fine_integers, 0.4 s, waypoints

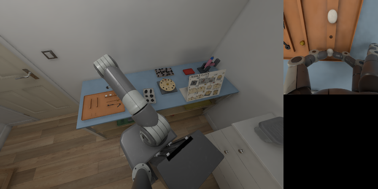R 665 -6 26, 0 0 -100, 94 -35 0, 14, tips 0 -21 158, 30 117 163, 0 16 161, -30 116 164. Base. Head -34 57. Camera -1 117 939, 46 -31 -83, -56 -83 0
66452,-648,2633,-25823,-17864,-72,1370,0,-2146,15827,3034,11727,16350,0,1554,16067,-3034,11614,16399,0,0,0,-5921,9877

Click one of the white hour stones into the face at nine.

66405,-598,3504,-25823,-17864,-72,0,0,-1841,15712,3034,11471,16564,0,979,15801,-3034,10794,16926,-2,-1,0,-5903,9873
